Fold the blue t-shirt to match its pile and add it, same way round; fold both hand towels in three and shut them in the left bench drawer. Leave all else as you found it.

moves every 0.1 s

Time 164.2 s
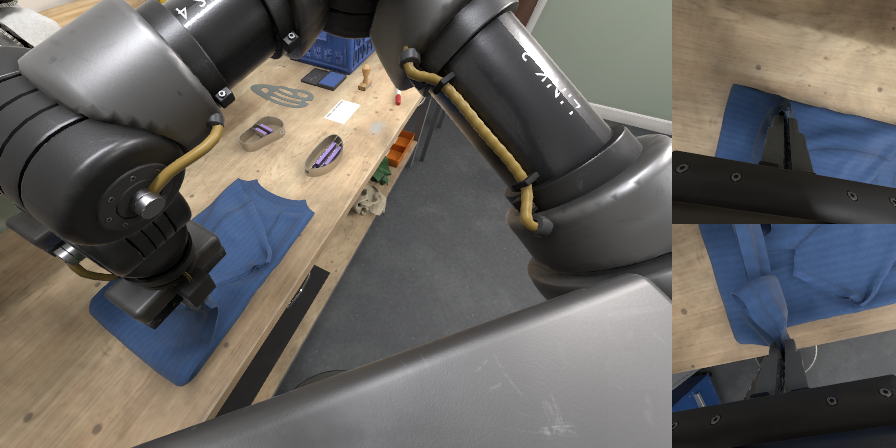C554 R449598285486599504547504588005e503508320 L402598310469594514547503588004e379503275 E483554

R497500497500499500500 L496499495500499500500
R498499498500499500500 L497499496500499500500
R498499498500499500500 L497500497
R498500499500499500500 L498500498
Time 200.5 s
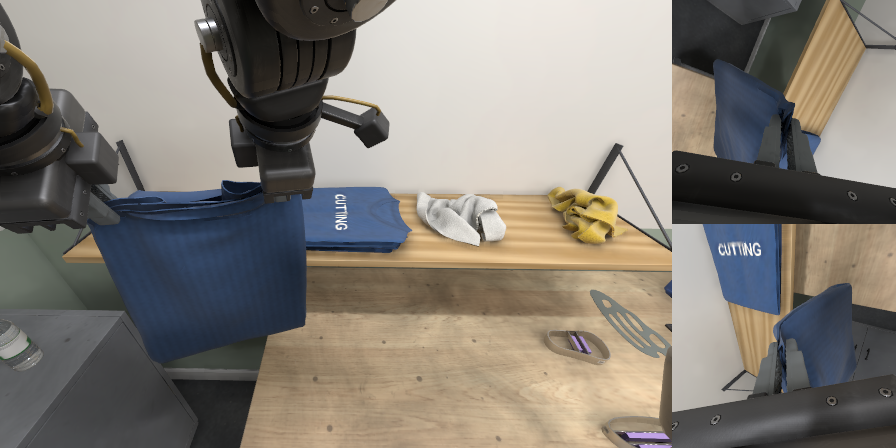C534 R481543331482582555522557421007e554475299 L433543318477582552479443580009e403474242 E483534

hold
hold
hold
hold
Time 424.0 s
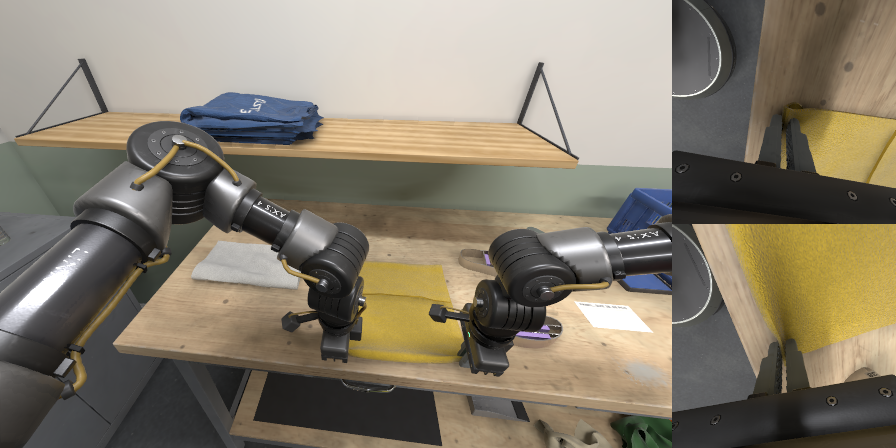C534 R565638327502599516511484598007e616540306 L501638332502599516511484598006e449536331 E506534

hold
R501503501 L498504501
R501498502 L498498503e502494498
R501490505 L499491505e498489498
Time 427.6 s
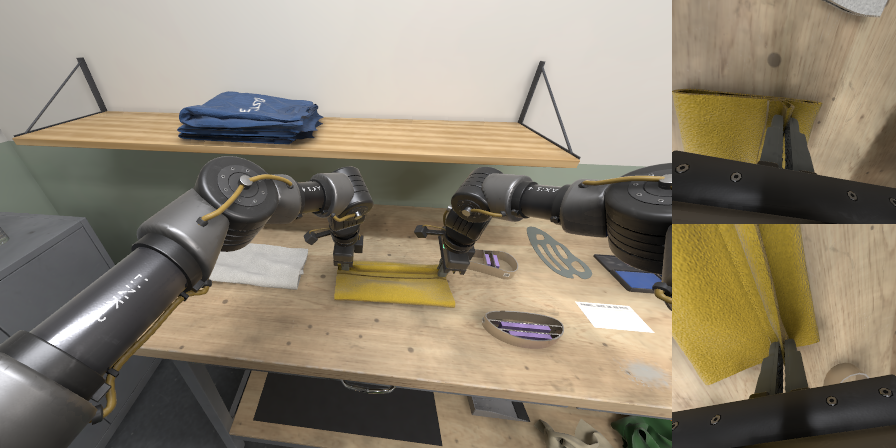C534 R570633385502597524511476596005e595543316 L505633390504597524511476596005e464546328 E506534

R500499500
L499500499
R500500500
hold
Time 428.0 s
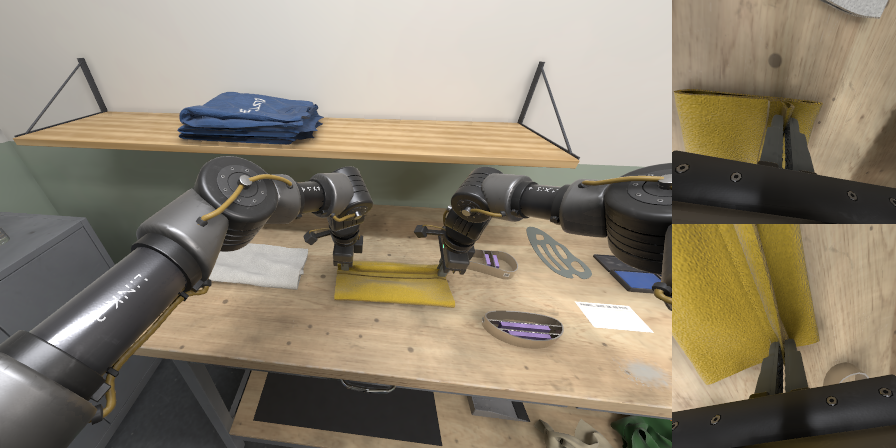C534 R570633385502597525511475596005e595543317 L505633390504597524511476597005e464546329 E506534

hold
R500500500 L500500501
hold
hold
hold
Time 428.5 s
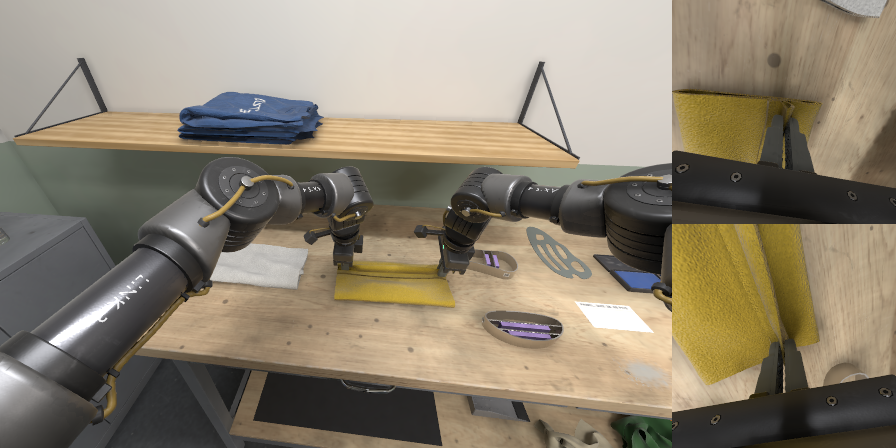C534 R570633385502597525511475596005e594543317 L505633391504597524511476597005e465547328 E506534

R500501501499500500519 L499501500499500500519
hold
R500501501498500500500 L500501501499500500500
R500502501498500500500 L500502501498500501500
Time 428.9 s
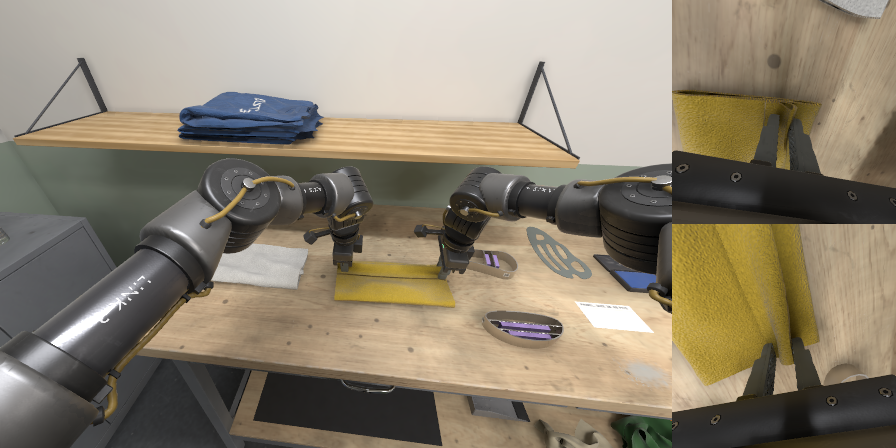C534 R570633386502597523511477597024e593544317 L505633391504597522511477597020e465547328 E506534

R500502501498500500500
L500501501499500500500
hold
hold
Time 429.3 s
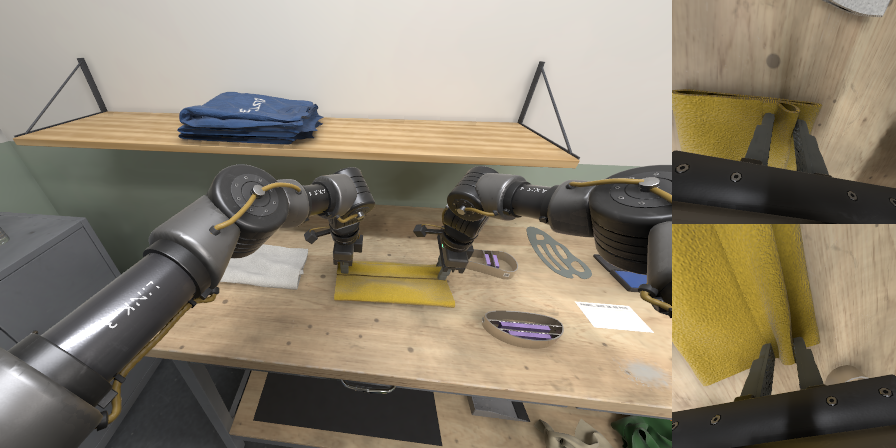C534 R570634386502598521511479597024e592544318 L505634391503598520511479597024e468549328 E506534

hold
hold
hold
R500499500
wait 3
R501500503501500500500 L501500504501500500500
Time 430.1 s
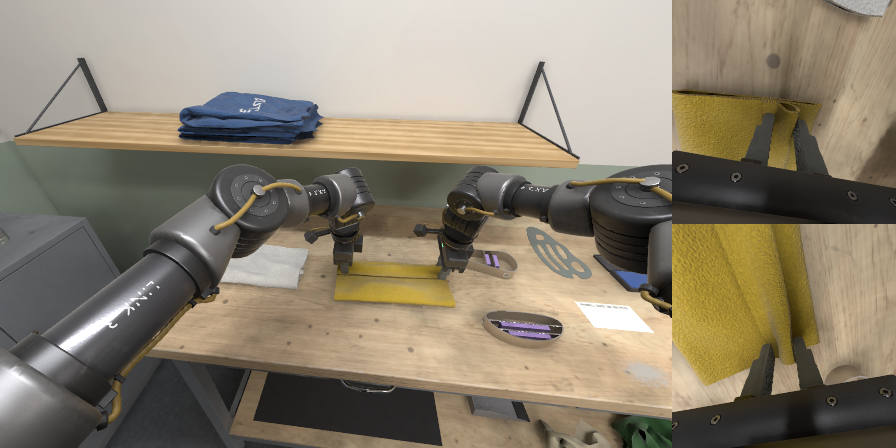C534 R570633386502598521511479597024e592544318 L505634391503598520511479597024e468549328 E506534

R502500508502500500500 L501500508502500500500
R502500514504500500500 L502500513504500500500
R502500518505500499500 L502500518505500499500
R502499520507500499500 L502500521507500499500
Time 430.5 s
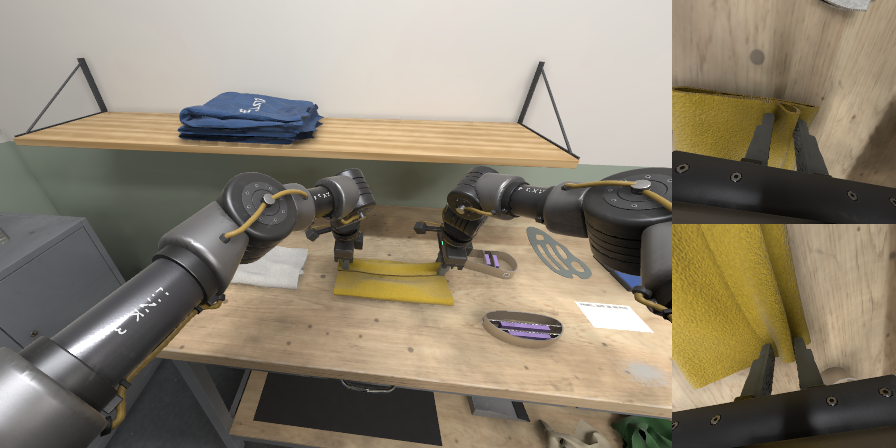C534 R571633391502597526511474596024e590545318 L506634396504597525511475596024e471552327 E506534

R502499521509500499500 L502499522509500499500
R503499521510500499500 L503499521510500498500
R503499521510500499500 L503499521510500498500
R503498522510500500500 L502499523510500498500
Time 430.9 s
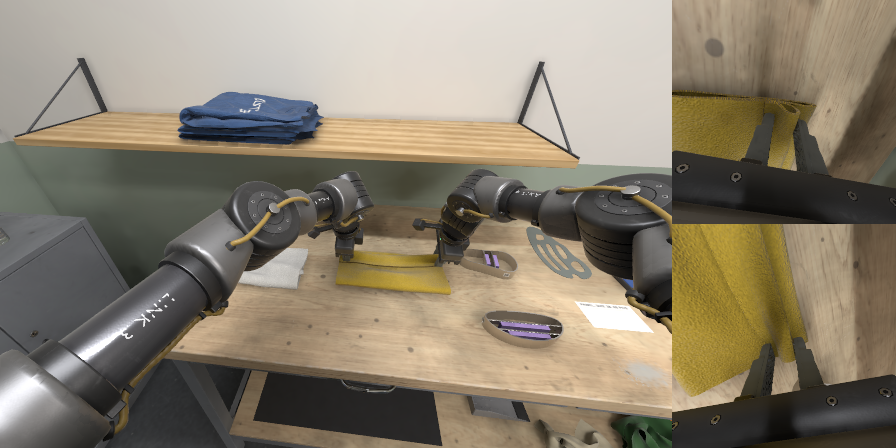C534 R572633400503592538511462592024e590547319 L507633405506593537510462592024e471555327 E506534

R503498523511500500500 L502499523511500498500
R503497518510500500500 L502498518510500498500
R502495512509500499500 L501495512509500498500
R501488507508500499500 L500488508507500498500
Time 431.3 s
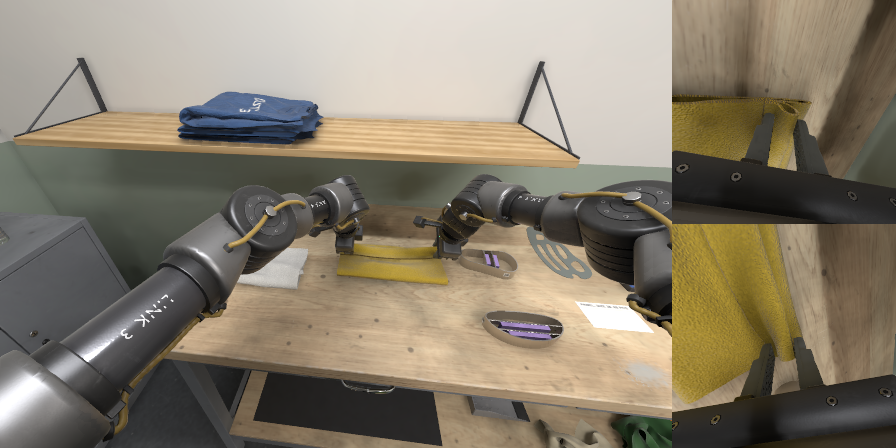C534 R573632407504586550511450586024e591549318 L507632413508587549509450586024e469556327 E506534

R500482504507500500500 L500483505506500498500
R501481502505500500500 L500481503505500499500
R501484501503500500500 L500484501504500500500
R501492500 L499492500502500500500
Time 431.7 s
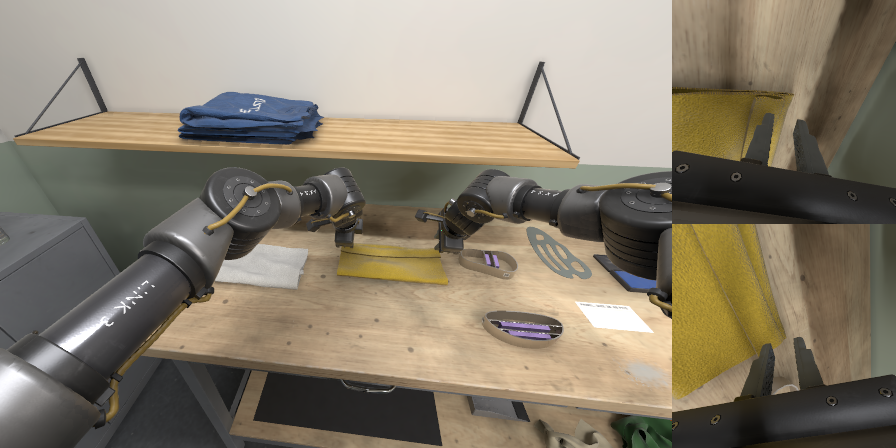C534 R573625409504582557510443582024e595545317 L507625414509583556508444582024e464550329 E506534

R500497500
L500500500
hold
hold
